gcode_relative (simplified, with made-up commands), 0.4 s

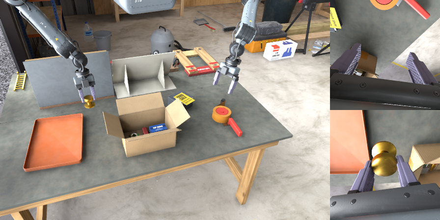R 157 -399 218, 21 0 -98, 0 100 0, 47. L 414 260 268, 6 -25 -97, 97 23 0, 94. Base. Camera 1311 -503 999, -71 34 -62, 42 91 1

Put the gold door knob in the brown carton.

T1 G91 G1 X59.2 Y70.7 Z35.4 A-0.2 B0.0 C-1.3 S24.9
